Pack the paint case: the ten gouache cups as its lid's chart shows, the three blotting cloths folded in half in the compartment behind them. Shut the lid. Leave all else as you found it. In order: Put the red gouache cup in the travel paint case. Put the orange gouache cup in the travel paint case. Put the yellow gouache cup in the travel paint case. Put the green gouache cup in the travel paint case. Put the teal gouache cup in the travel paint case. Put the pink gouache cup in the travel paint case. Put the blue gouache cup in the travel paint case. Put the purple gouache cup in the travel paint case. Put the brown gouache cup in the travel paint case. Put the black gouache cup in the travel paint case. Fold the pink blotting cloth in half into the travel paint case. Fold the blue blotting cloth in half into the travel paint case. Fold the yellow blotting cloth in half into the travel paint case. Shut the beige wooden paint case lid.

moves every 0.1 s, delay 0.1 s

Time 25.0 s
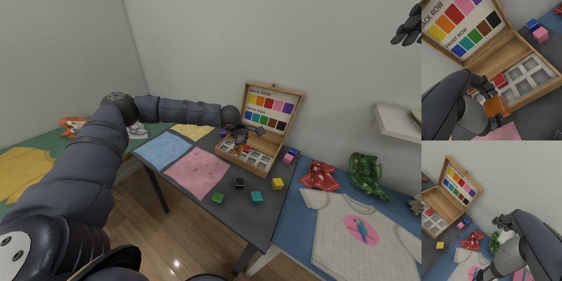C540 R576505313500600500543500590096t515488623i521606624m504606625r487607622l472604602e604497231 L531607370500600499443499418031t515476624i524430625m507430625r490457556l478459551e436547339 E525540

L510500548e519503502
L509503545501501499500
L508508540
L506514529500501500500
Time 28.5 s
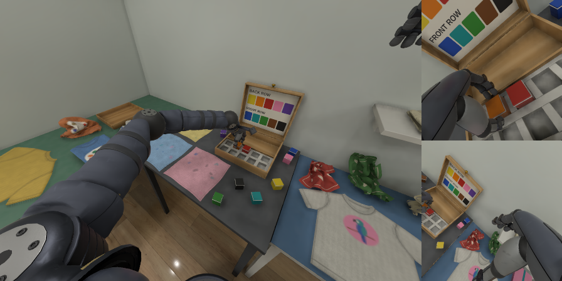C540 R576506313500600500543500590096t515488623i521606624m504606625r487607622l472604602e604497231 L536627396500600500441500420040t515481624i524426625m507425625r490458557l478459552e452560340 E525540

Lr500501503
Lr500500502l500500502
hold
Lr500500502
L500499500r500500502l500500502
L500496500
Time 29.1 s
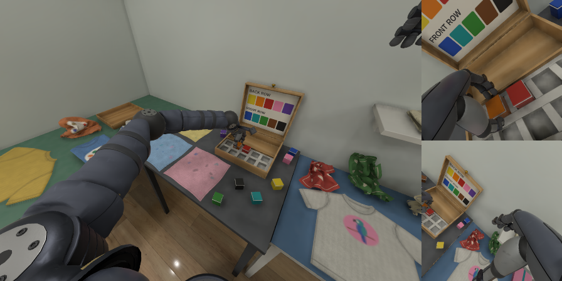C540 R576506313500600500543500590096t515488623i521606624m504606625r487607622l472604602e604497231 L536627396500600500441500420041t515481624i524425625m507425625r490459563l478460557e452560340 E525540

L500491500r500500502
L499485500l501500501
L500479499
L501474498r500501501
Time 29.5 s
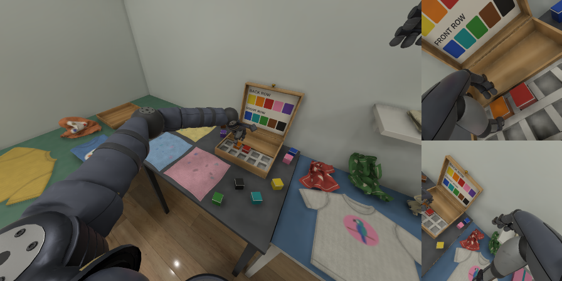C540 R576506313500600500543500590096t515488623i521606624m504606625r487607622l472604602e604497231 L536621396500600500441500419041t515481624i524425625m507425625r490459565l479460559e451557340 E525540

L505475492500503500500t500501500i500499500m499499500
L511478483500507500500
L517486473500512500500i500498500m500498500e501489500
L521493467500515500500t500501500
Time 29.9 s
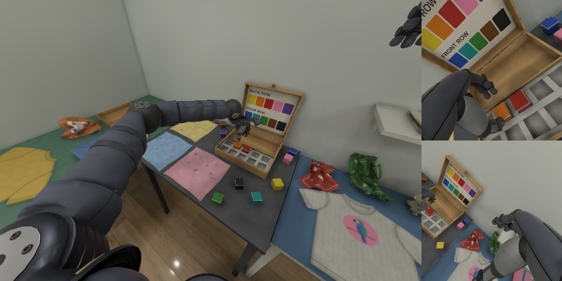C540 R576506313500600500543500590096t515488623i521606624m504606625r487607622l472604602e604497231 L539612390500600500435500424043t515482624i524425625m506424625r490460566l479460559e450554340 E525540

L522500464500516500500t500502500
L522502464500516500500
L523501464500516500500i499499500m500499500
L523500464499516500500
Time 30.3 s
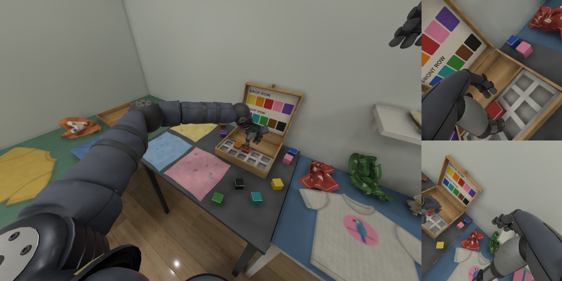C540 R576506313500600500543500590096t515488623i521606624m504606625r487607622l472604602e604497231 L550612373500600501417500444046t515484624i524423625m507423625r490460566l479460559e452553340 E525540

L523501464499515500500t500501500i500498500m500498500e511500499
L523501463500515500500m500499500e513501499
L523501463500516500500t500502500m500499500e515503499
Re501498499 L522501464499516500500i500499500e515503498
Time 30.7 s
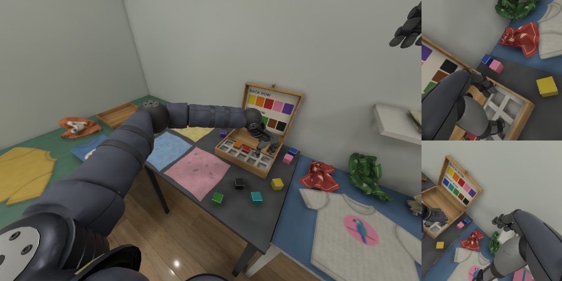C540 R576506313500600500543500590096t515488623i521606624m504606625r487607622l472604602e604497231 L560613357499600500406500465048t514485624i524421625m507421625r490460566l479460559e458554340 E525540

L522500465499516499500i500499500m500499500e517503497
L522501464500516499500i500499500m500499500e518505498
L520505468500514500500t501501500i500499500m500499500e518506497
L515514476500510500500e516507497
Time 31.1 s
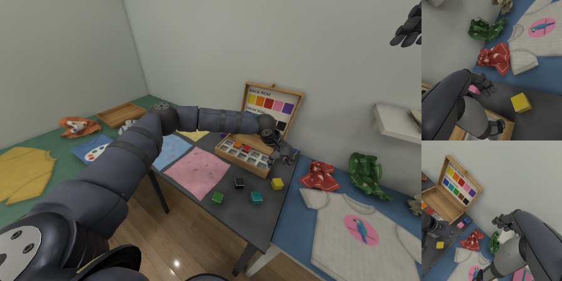C540 R576506313500600500543500590096t515488623i521606624m504606625r487607622l472604602e604497231 L568613344500600500401500485050t515486624i524421625m507420625r490460566l479460559e463555339 E525540

L509521485500506500500e510513497
Re501499500 L504521494500503500500e505513498
L501517499
L499512500
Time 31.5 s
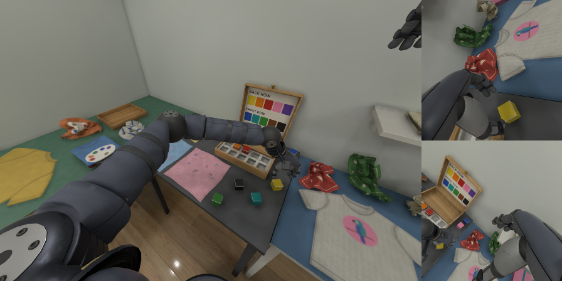C540 R576506313500600500543500590096t515488623i521606624m504606625r487607622l472604602e604497231 L571622338500600500400500493051t515486624i524420625m507420625r490460566l479460559e469561338 E525540

L500504501
hold
hold
hold
L499503500
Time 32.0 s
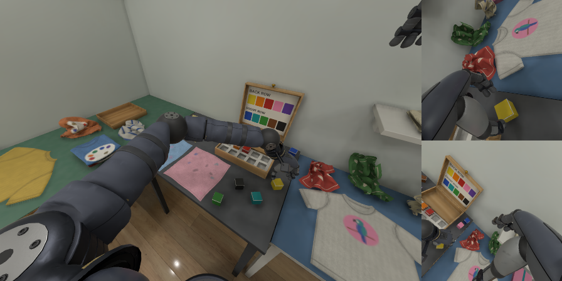C540 R576506313500600500543500590096t515488623i521606624m504606625r487607622l472604602e604497231 L571623338500600500400500493051t515486624i524420625m507420625r490460566l479460559e469561337 E525540

L499507500
L499513500
L499516500
L499517500
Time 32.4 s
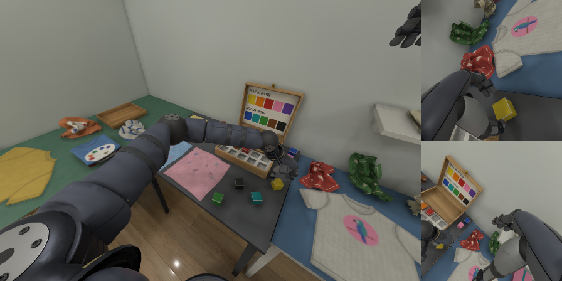C540 R576506313500600500543500590096t515488623i521606624m504606625r487607622l472604602e604497231 L571627338500600500400500493051t515486624i524420625m507420625r490460566l479460559e469564337 E525540

L499516500
L500511500
L500507500
hold
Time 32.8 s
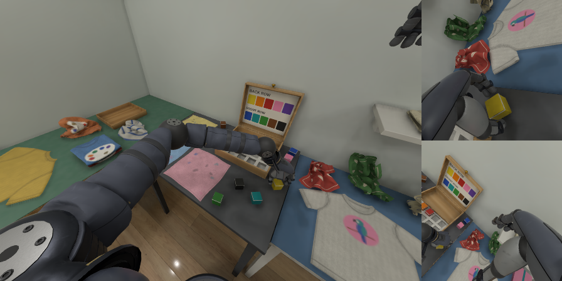C540 R576506313500600500543500590096t515488623i521606624m504606625r487607622l472604602e604497231 L571633338500600500400500493051t515486624i524420625m507420625r490460566l479460559e469567337 E525540

hold
hold
Lt500491500i500508500m500508500
Lt500488500i500512500m500512500
Lt500488500i500512500m500512500
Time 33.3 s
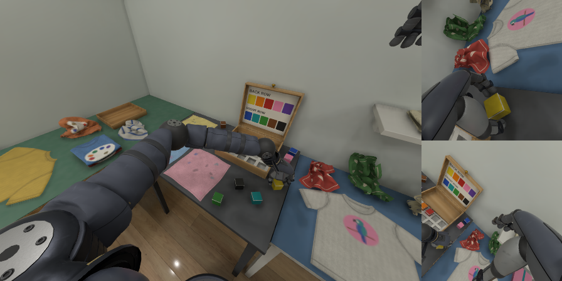C540 R576506313500600500543500590096t515488623i521606624m504606625r487607622l472604602e604497231 L571634338500600500400500493043t515482624i524425625m507424625r490460566l479460559e469567337 E525540

Lt499500500i500501500m500501500
Lt500498499m500499499r500500499
Lt501491498i499501499m499501498r500500497l500500498
Lt501488497i499505499m499505498
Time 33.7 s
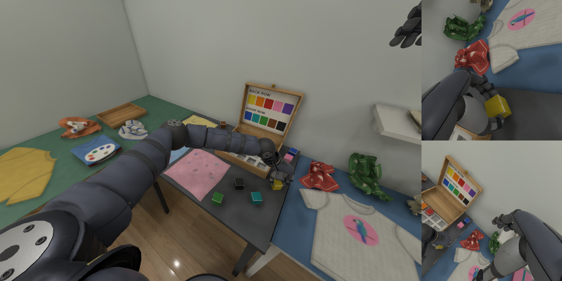C540 R576506313500600500543500590096t515488623i521606624m504606625r487607622l472604602e604497231 L571633339500600500400500493035t515478624i524428625m507428625r490460565l479460559e469567337 E525540

Lt501490498r500500497l501500497
Lt500489498i499508499m500508499r500500497
Ll501500498
Lt500488497i499508498m500508498r500500497l500500498
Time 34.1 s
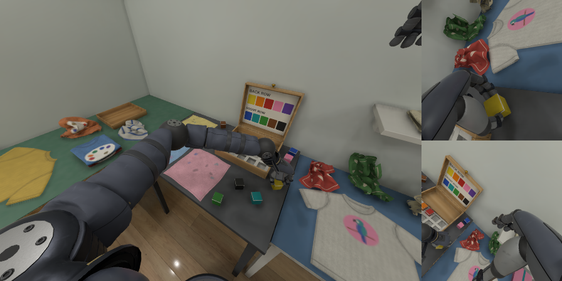C540 R576506313500600500543500590096t515488623i521606624m504606625r487607622l472604602e604497231 L571634339500600500400500493032t515476624i523430625m506430625r491460562l479460556e469567337 E525540

Lt501487497l500500498
Lr500500497l500500498
L500498500
L500495500i500506499m500506498r499499498l500499498
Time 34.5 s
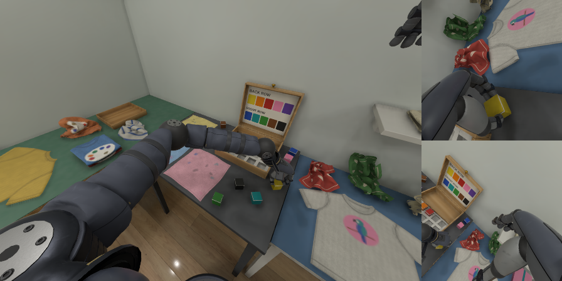C540 R576506313500600500543500590096t515488623i521606624m504606625r487607622l472604602e604497231 L571633339500600500400500493031t515477624i523430625m506430625r491460559l479460553e469567337 E525540

L500489500
L500481500500498500500e498486502
L500475500500497500500r500498499l500499499e498483502
L500471499500497500500e497482502
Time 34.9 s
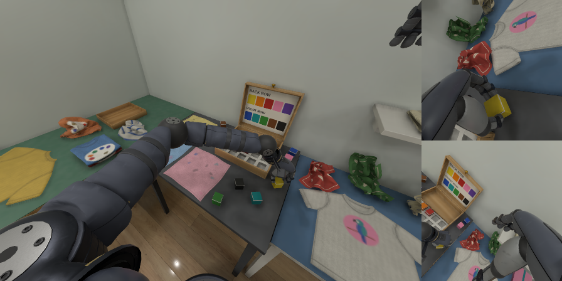C540 R576506313500600500543500590096t515488623i521606624m504606625r487607622l472604602e604497231 L571629339500600500400500492031t515477624i524430625m506430625r490460557l479459552e469564337 E525540

L499468499500497500500e497482502
L499467500500497500500e497481502
L495469507500495500500
L488474517500492500500
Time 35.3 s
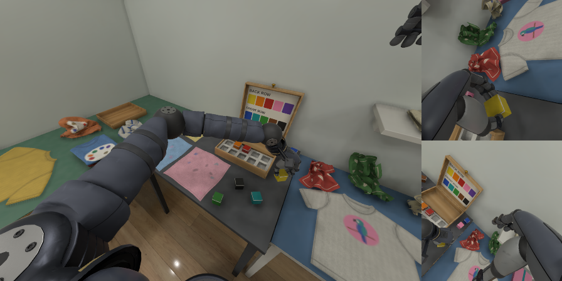C540 R576506313500600500543500590096t515488623i521606624m504606625r487607622l472604602e604497231 L571614339500600500401500487031t515477624i524430625m506430625r490458556l478458551e466554338 E525540

L481482527500489500500
L475491535499487500500
L472498539499486500500e478497503
L471500540500486500500e477496502
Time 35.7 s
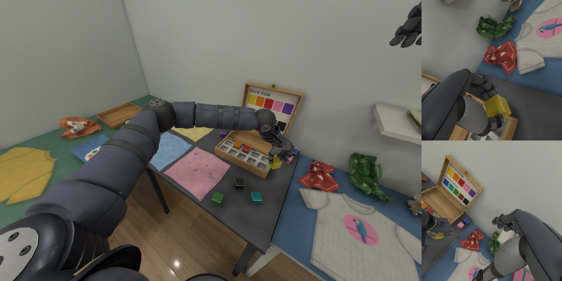C540 R576506313500600500543500590096t515488623i521606624m504606625r487607622l472604602e604497231 L563607349500600500404500472031t515477624i524430625m506430625r490458556l478458551e460552339 E525540

L472500540501486500500e479496501
L472500540500486500500
L472500540500486500500
L471500540500486501500
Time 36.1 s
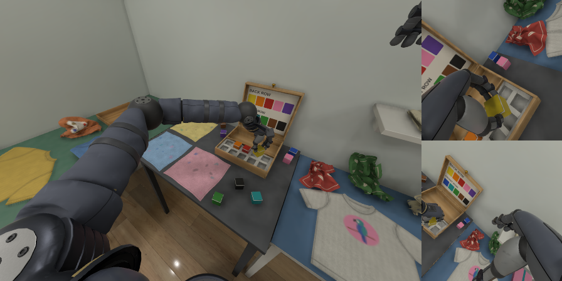C540 R576506313500600500543500590096t515488623i521606624m504606625r487607622l472604602e604497231 L549607369501600500413500450031t515477624i524430625m506430625r490458556l478458551e449551340 E525540

L471500539500486501500
L472500539501486500500e490499500
L472500539501486500500e492499500
L472499539500487500500e495498500
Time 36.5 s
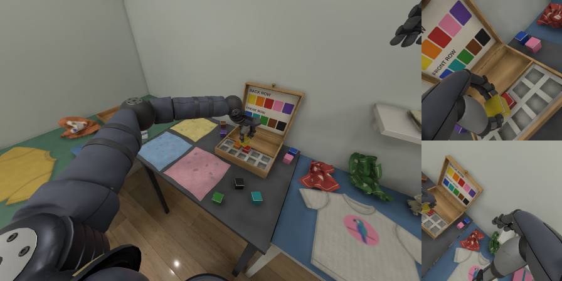C540 R576506313500600500543500590096t515488623i521606624m504606625r487607622l472604602e604497231 L539608384500600500424500435031t515477624i524430625m506430625r490458556l478458551e445551340 E525540

L473503537500487500500
L476507534501488500500
L483514524500492500500
L492519512500496500500
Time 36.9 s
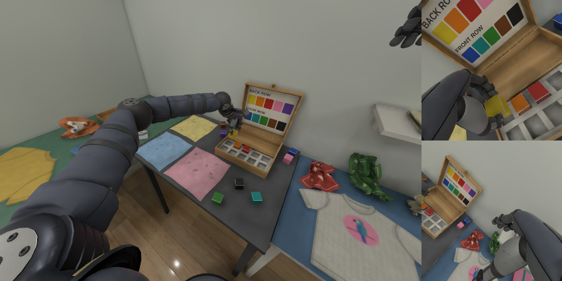C540 R576506313500600500543500590096t515488623i521606624m504606625r487607622l472604602e604497231 L526610402500600500439500421031t515477624i524430625m506430625r490458556l478458551e444553340 E525540

L498521503
L500520500
L500515499
L500509500
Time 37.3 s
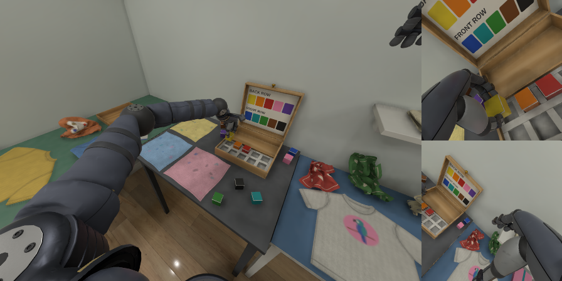C540 R576506313500600500543500590096t515488623i521606624m504606625r487607622l472604602e604497231 L525618403500600500441500419031t515477624i524430625m506430625r490458556l478458551e444557340 E525540

L500504500
hold
hold
L500500500
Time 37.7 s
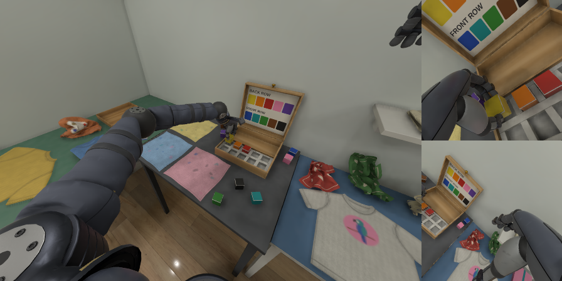C540 R576506313500600500543500590096t515488623i521606624m504606625r487607622l472604602e604497231 L525621404500600500441500419031t515477624i524430625m506430625r490458556l478458551e445558340 E525540

hold
hold
L500501499500499500500
L500504499
L500506499500499500500
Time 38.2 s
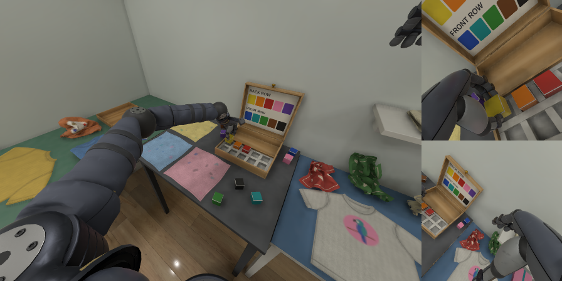C540 R576506313500600500543500590096t515488623i521606624m504606625r487607622l472604602e604497231 L525621403500600500441500419031t515477624i524430625m506430625r490458556l478458551e445559340 E525540

L500507500
L500508500
L500508500
L500508499
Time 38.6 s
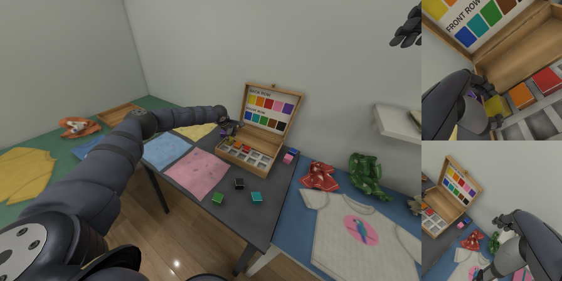C540 R576506313500600500543500590096t515488623i521606624m504606625r487607622l472604602e604497231 L525625403500600500442500419031t515477624i524430625m506430625r490458556l478458551e445561340 E525540

L500506499
L500504500e503498501
L500502500e501497500
hold
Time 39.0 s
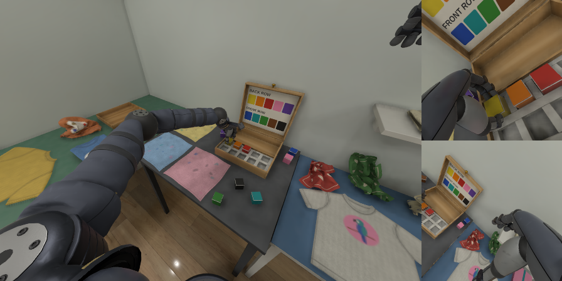C540 R576506313500600500543500590096t515488623i521606624m504606625r487607622l472604602e604497231 L525627403500600500442500419031t515477624i524430625m506430625r490458556l478458551e446561340 E525540

hold
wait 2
Lt500493499i500503499m500503499
Lt500501500i500501500m500501500
Lt500502500i500498500m500499500
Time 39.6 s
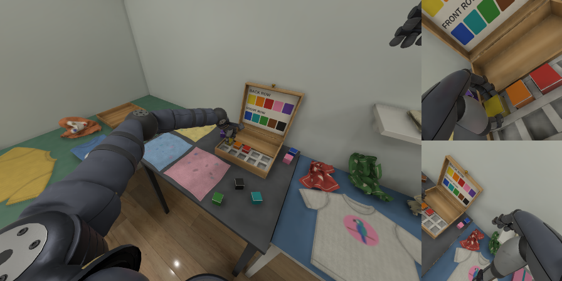C540 R576506313500600500543500590096t515488623i521606624m504606625r487607622l472604602e604497231 L525627403500600500442500419032t515477624i524430625m506430625r490458556l478458551e446561340 E525540

Lt500502500i500497500m500497500
Lt500502500i500496500m500496500
Lt500502500
Li500498500m500498500r500500503l500501501
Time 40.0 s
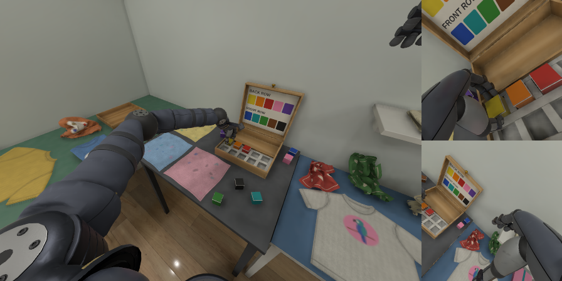C540 R576506313500600500543500590096t515488623i521606624m504606625r487607622l472604602e604497231 L525627403500600500442500419037t515480624i524427625m506427625r490458556l478458551e446561340 E525540

Lr500501504l500502505
Lt500501500m500499500r500503504l500501504
Lr500501505l500501503
Lr500500504l500500502
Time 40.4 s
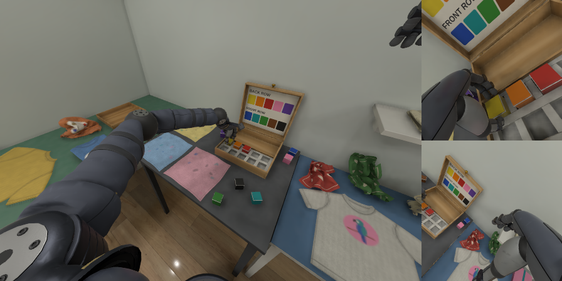C540 R576506313500600500543500590096t515488623i521606624m504606625r487607622l472604602e604497231 L525627403500600500442500419041t515481624i524425625m506425625r490459560l478460555e446561340 E525540

Lr500499503
Lr500500502l501500502
L500498500r500500502
L500495500l500500502
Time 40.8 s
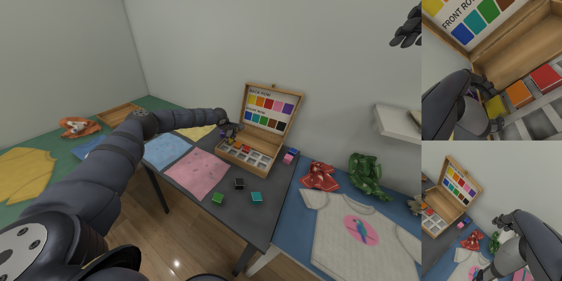C540 R576506313500600500543500590096t515488623i521606624m504606625r487607622l472604602e604497231 L525627403500600500442500419042t515481624i524425625m507425625r490459564l478460557e446561340 E525540

L500490500
L500484500l500500501
L499477499
L499472497500499500500
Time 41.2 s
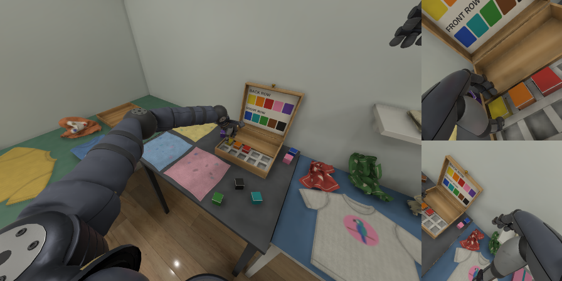C540 R576506313500600500543500590096t515488623i521606624m504606625r487607622l472604602e604497231 L525622403500600500442500419042t515481624i524425625m507425625r490459566l478460559e444558340 E525540

L497474488t500501500i500499500m500499500l501501501
L493480473500498500500
L490489460500497500500i500499500e472486496
L488496452500497500500t500501500e472489495
